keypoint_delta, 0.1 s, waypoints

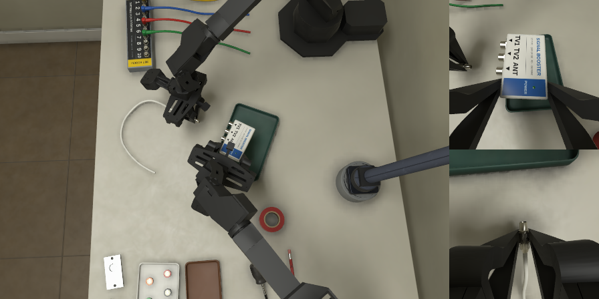R -80 919 327, 8 97 -22, -43 -17 -89, 11. L 20 870 220, 24 79 56, 89 5 -45, 54. Camera 955, 0 97 25, 100 0 0

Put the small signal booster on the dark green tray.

R504522506496498491504502509 L522502515491500506509500498
